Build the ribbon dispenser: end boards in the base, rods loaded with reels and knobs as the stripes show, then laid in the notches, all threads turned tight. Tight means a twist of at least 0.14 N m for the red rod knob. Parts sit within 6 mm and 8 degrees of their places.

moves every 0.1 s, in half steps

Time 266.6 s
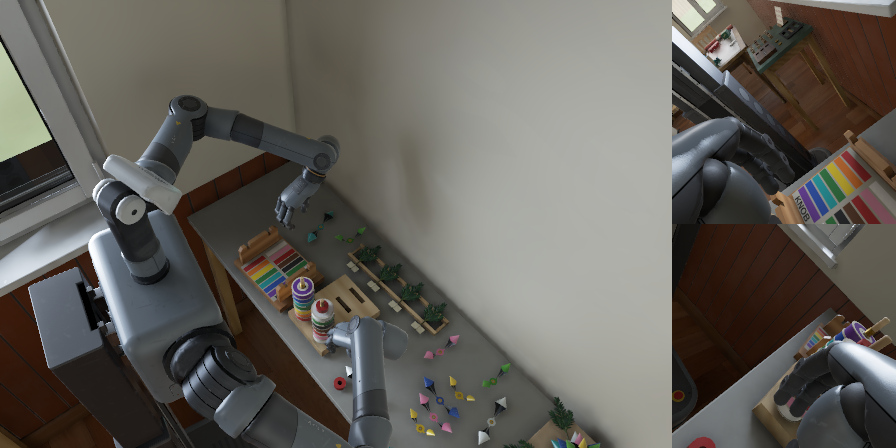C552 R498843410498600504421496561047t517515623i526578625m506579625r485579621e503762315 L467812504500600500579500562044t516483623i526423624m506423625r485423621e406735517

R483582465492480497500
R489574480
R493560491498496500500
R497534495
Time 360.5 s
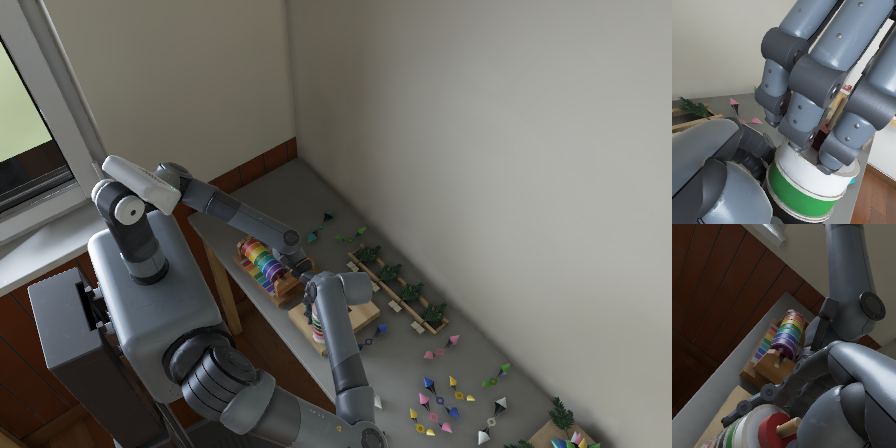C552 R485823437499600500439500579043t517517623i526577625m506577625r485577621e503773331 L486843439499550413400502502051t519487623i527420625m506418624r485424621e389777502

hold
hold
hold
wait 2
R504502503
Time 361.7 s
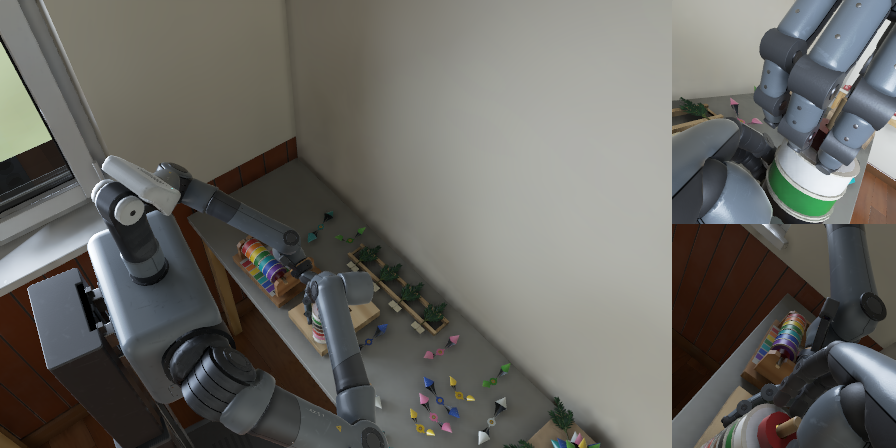C552 R485823437499600500439499579041t517518623i526576625m506576625r485576621e503773331 L486843439499550413400502502051t519487623i527420625m506418624r485424621e389777502

R503502496i499494500m500495500r500495500
R502502498t500505500i499494500m500494500r500495500
Rt500505500i499494500m500495500r500495500
Rt500505500i499494500m500494500r500495500
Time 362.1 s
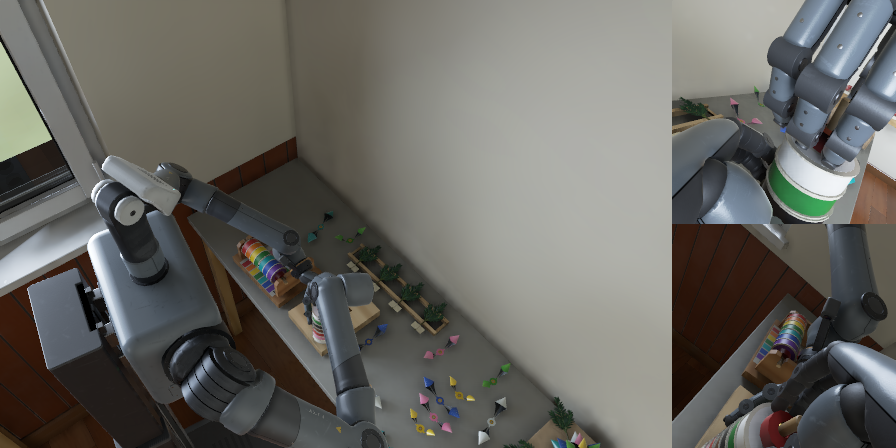C552 R485823437499600500439499579028t517524624i525568625m506569625r485569621e503773330 L486843439499550413400502502051t519487623i527420625m506418624r485424621e389777502

R502502502500504500500t500501500i500498500m500499500r500495500
R502502502500514500500t501513497i499492498m500497499r501494500
R502502500500522500500t503526492i499486495m500493497
R502502500500528502500t504534487i498481493m500490496
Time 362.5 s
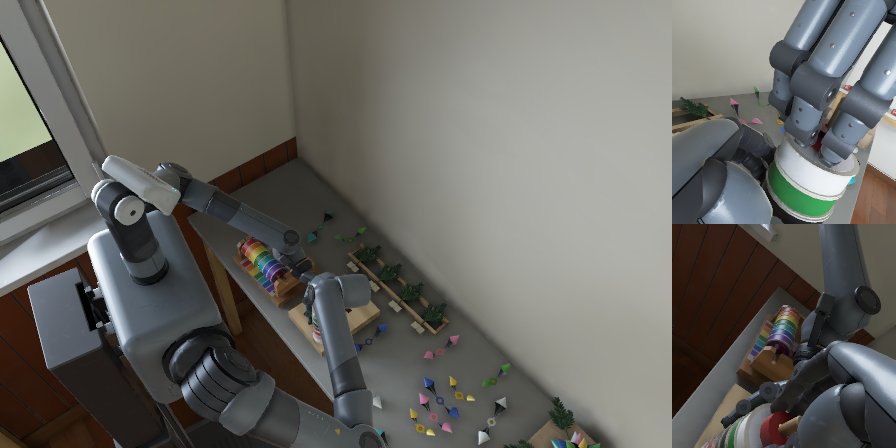C552 R485823437499600500447499585025t516526624i525566625m506567625r486562621e502774329 L486843439499550413400502502051t519487623i527420625m506418624r485424621e389777502

R502500500500532500500
R502500500500534500500t505533487i498480493m500488496r500498500
R502500502500534500500
R502500502500534500500
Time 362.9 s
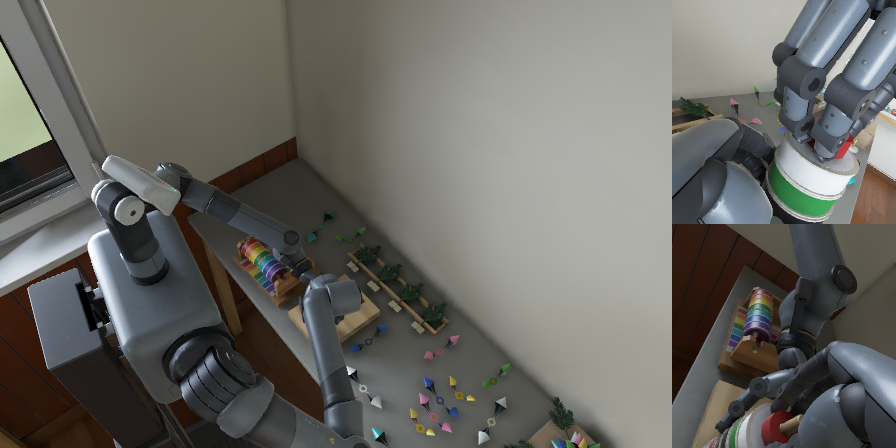C552 R485823437499600500470499595023t515527623i525566625m506568625r486560621e498778325 L486843439499550413400502502051t519487623i527420625m506418624r485424621e389777502

R502500502500534500500
R502500502500532500500
R502500500500532500500
R502500500498534500500
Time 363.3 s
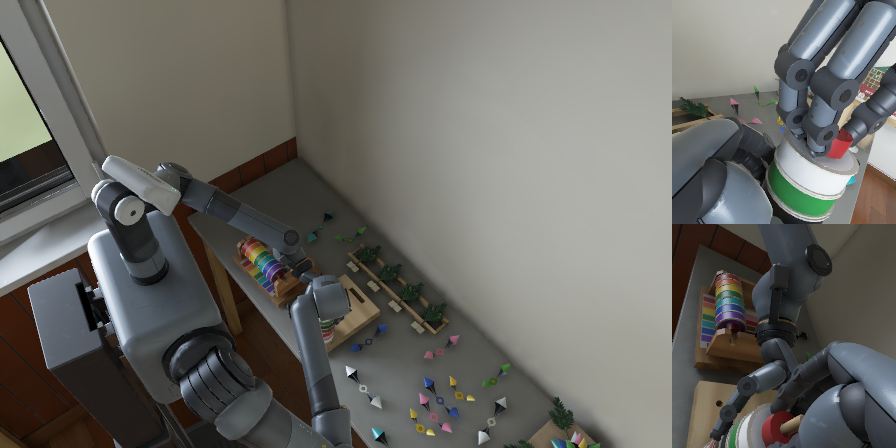C552 R485823437499600501494499600023t514527623i525566625m506568625r486560621e492783324 L487843439499550413400502502051t519486623i527420625m506418624r485424621e389777502

R502500502498534500500t508532488m500487495
R502500502500534498500
R502500500500528498500
R502500500500520500500t510532487
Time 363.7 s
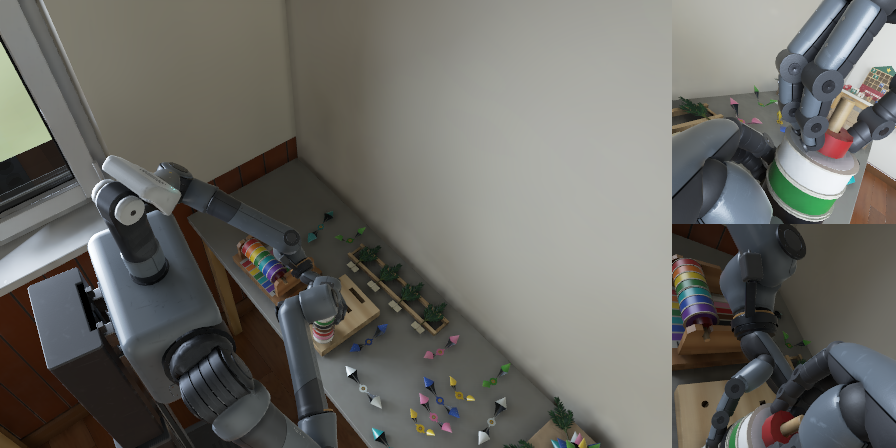C552 R485823437499600501519500598024t514527623i525566625m506568625r486560621e486788324 L487843439499550413400501502051t519486623i527420625m506418624r485424621e389777502

R502500500500514500500
R502500500498512500500 L496516501
R502500500500496500500
hold
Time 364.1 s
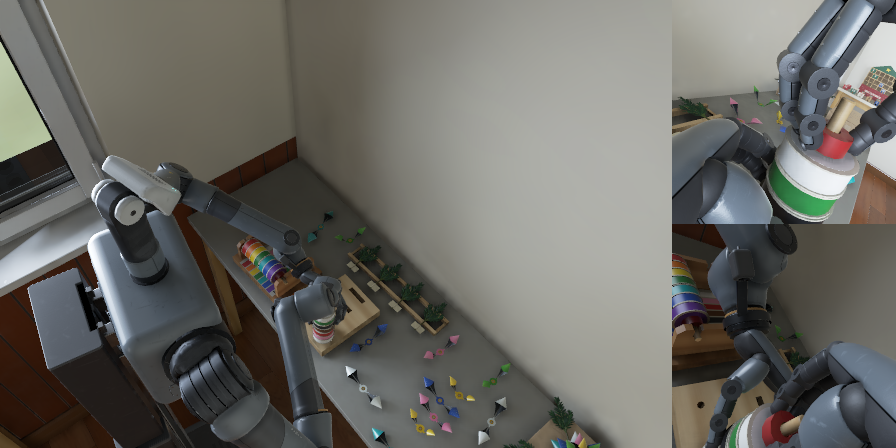C552 R485823437499600501523500597024t515527623i525566625m506568625r486560621e484789324 L486843439499550413400502502051t519486623i527420625m506418624r485424621e389777502

hold
hold
hold
R502502502t505520494i499487496m500492497 L498508502
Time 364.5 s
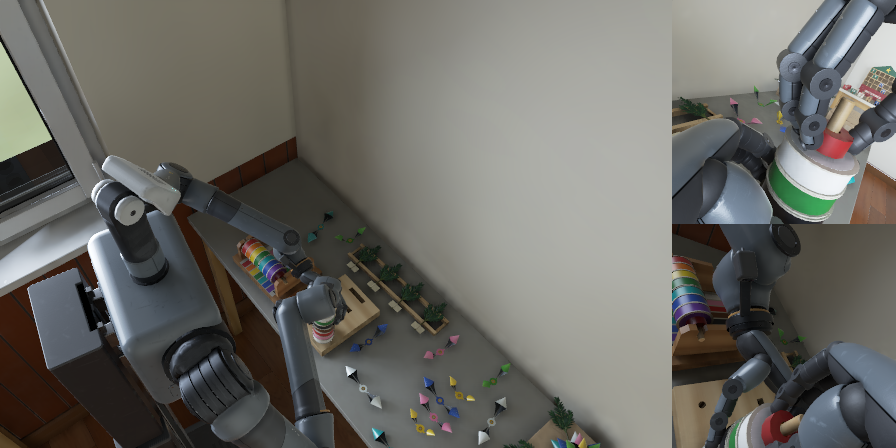C552 R485823437499600501521499598024t515527623i525566625m506568625r486560621e485789324 L487843439499550413400501502051t519486623i527420625m506418624r485424621e389777502

Rt501503500i500498500m500498500 L500500500
Rt500499500i500501500m500501500r500501500
R502498500t500499500i500502500m500502500r500502500
R502480500500502500500t500499500i500502500m500502500r500503500
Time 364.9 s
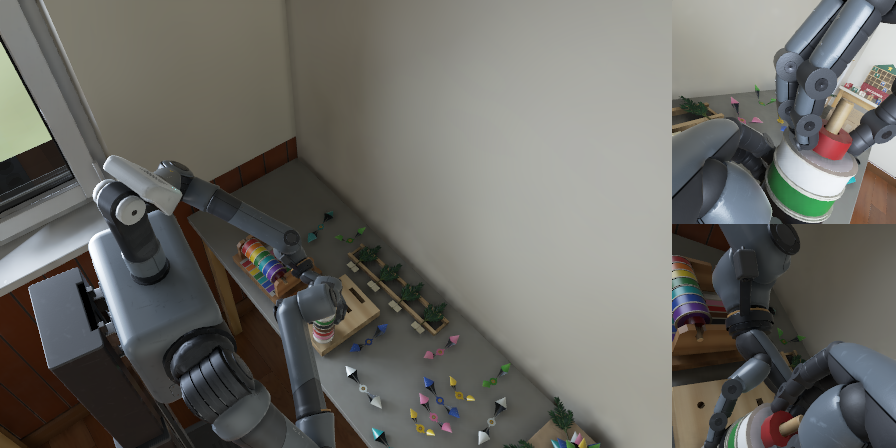C552 R485823437499600501522500598029t515524624i526569625m506570625r486561621e485789324 L487843439498550414400500502051t518486623i527420625m506418624r485424621e390776503

R508458501502504502500t501499500i500502500m500503500r500503500
R523452508506508503500t501493500i501506500m500506500r499510500
R543458513509512505500t501492500i501507500m500507500r499511500
R562472520515518508500t501494500m500504500r499511500
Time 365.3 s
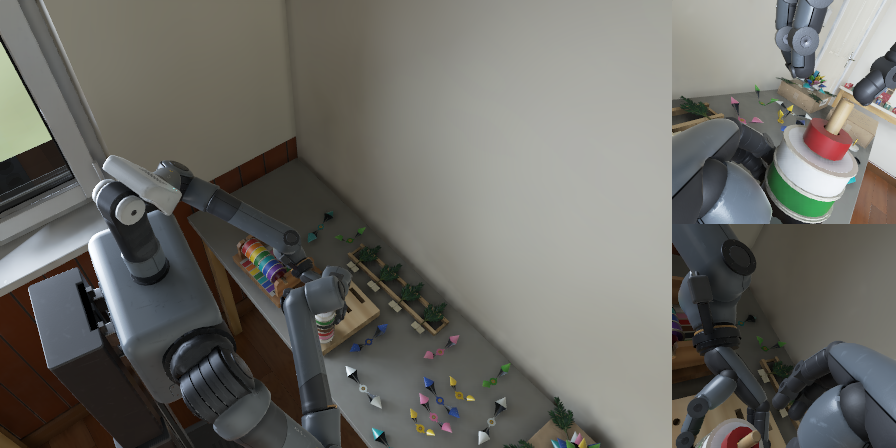C552 R492813439496600506529495596041t516518624i526575625m506576625r485571621e487788325 L487843439498550414400500502051t518486623i527420625m506418624r485424621e390776503

R579488524519524509500m500501499r499507500 L500500500
R589498528523526512500 L500490500
R593500528523526512500 L500474500
R591502528523528512500 L500456500t504459488
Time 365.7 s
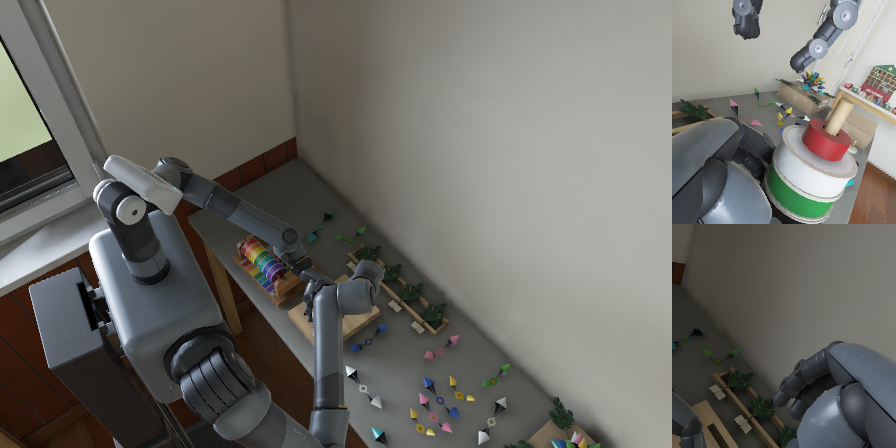C552 R512812446490597524548484586043t516517624i526576625m506576624r485577621e486789327 L487839439498550414400500502051t518486623i527420625m506418625r485424621e389774504

R589502528523528510500 L500442500
R589502528523528510500 L500426500
R589500528523528510500 L502412500e503434535
R587500527523526510500 L505410509502500502500e511420536
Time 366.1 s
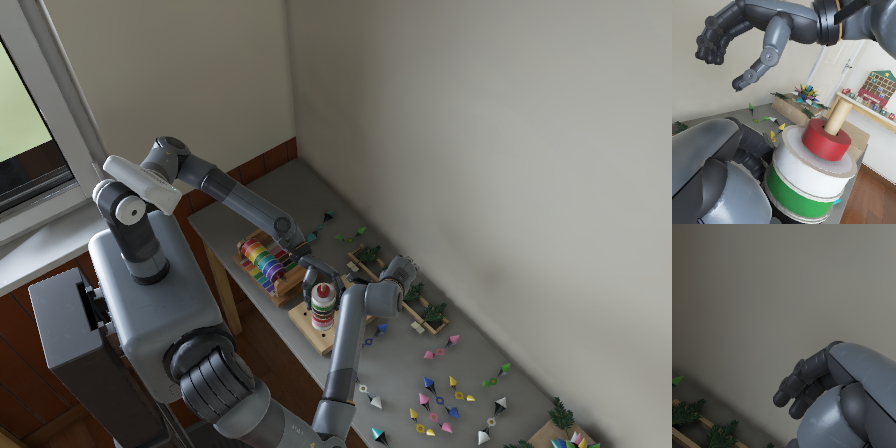C552 R529812452489591539565476573043t516517624i526576625m506576624r485577621e485792333 L487825439498550414400500502051t518486623i527420625m506418625r485424621e389762511

R581502527521524509500 L513418522507500505500e516416531
R567504522517522507500 L526436542515500510500t505459488
R552502516513518506500 L539456561522498515500
R529500508508510503500 L547472576526496518500
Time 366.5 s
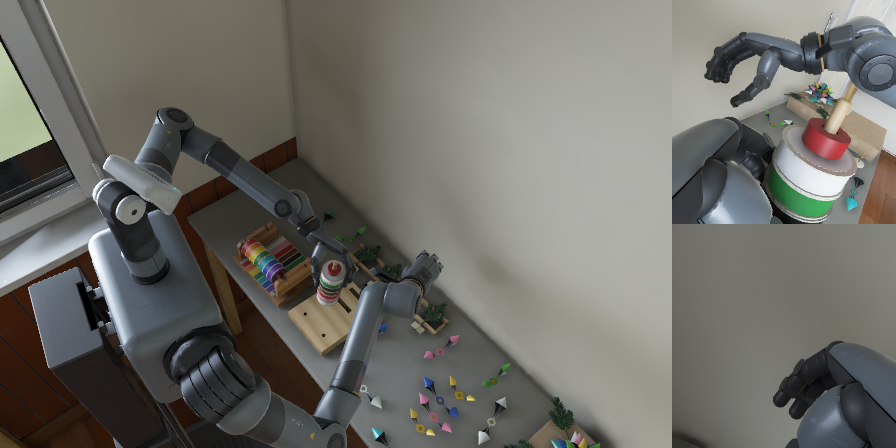C552 R545813457490584553577473557043t516517624i526576625m506576624r485577621e485793341 L493810450494561421400491500051t519486623i527420625m506418625r485425621e395744517

L552480585529496521500
L553484587531496523500
R498500500 L550484584531496521500
L535492576531496521500
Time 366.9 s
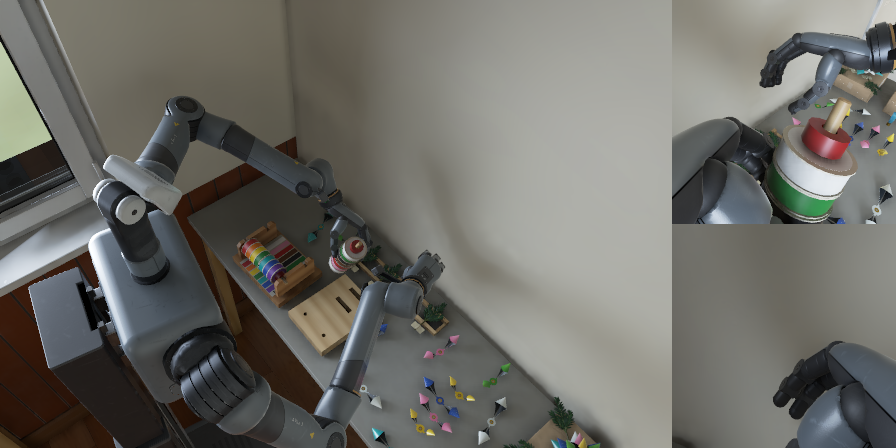C552 R546813457491584554578472556043t516517624i526576625m506576624r485577621e484793342 L504807469485576437403475493051t519486623i527420625m506418625r485425621e403736517

L514500567529496521500e529470498
L484510554529498521500e510474500
L459518544531498521500e491476503
L442528538531496521500
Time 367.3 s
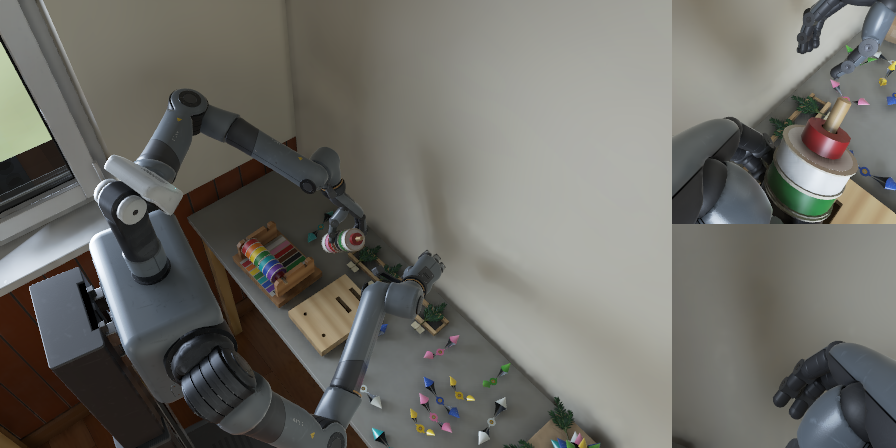C552 R546813457491584554578472556043t516517624i526576625m506576624r485577621e484793342 L501810480475584452408464485051t519486623i527420625m506418625r485425621e406730517

L436530535531496521500
L436532535531498521500
L438532535531498521500
L436532533531496523500
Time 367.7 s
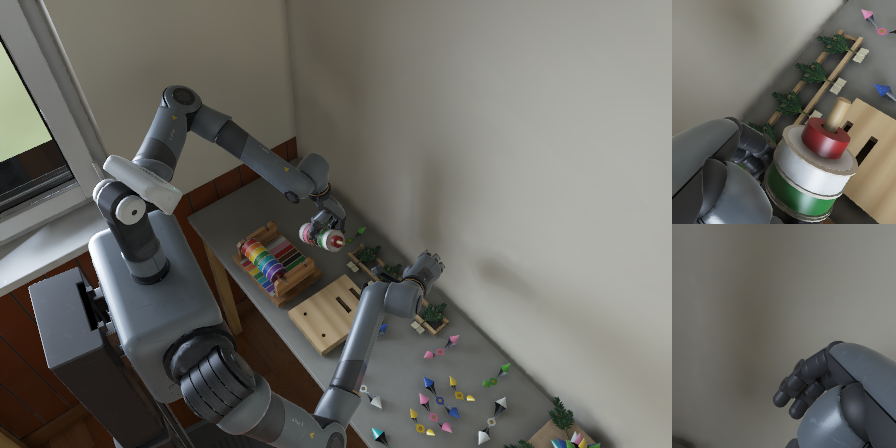C552 R545813457491584554578472557043t516517624i526576625m506576624r485577621e484793342 L485818490460588475416454471051t519486623i527420625m506418625r485425621e402728517

L436532533531496523500
L436532533531498521500
L434532532531498523500
L436532533529496523500
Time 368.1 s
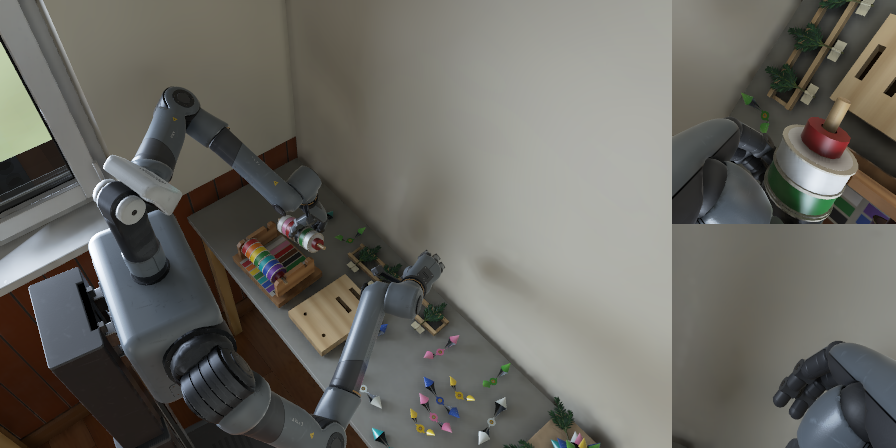C552 R545813457491584554578472557043t516517624i526576625m506576624r485577621e484793342 L470826499446584494426449457051t519486623i527420625m506418625r485425621e401729518

L440536533529496521500
L447546528526498518500e514520498
L458554522520498515500e521524497
L476556512513500508500
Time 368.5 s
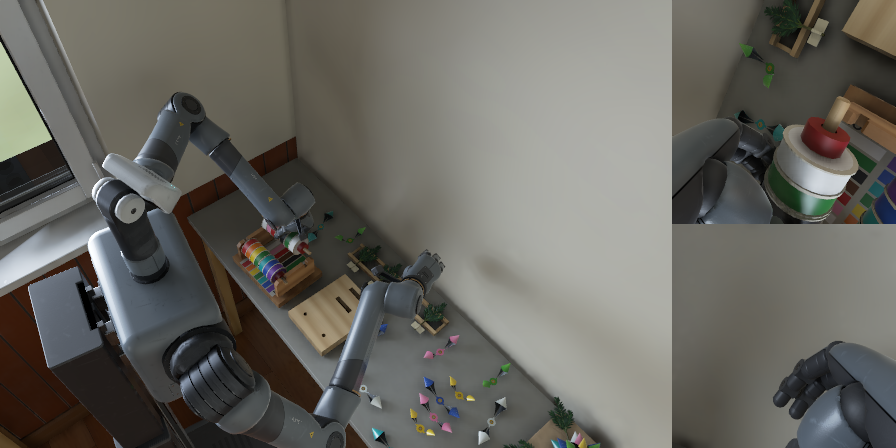C552 R545813457491584554578472557043t516517624i526576625m506576624r485577621e484792342 L459836505436577507433449446051t519486623i527420625m506418625r485425621e403733517

L487552506505500505500
L496530501
hold
hold
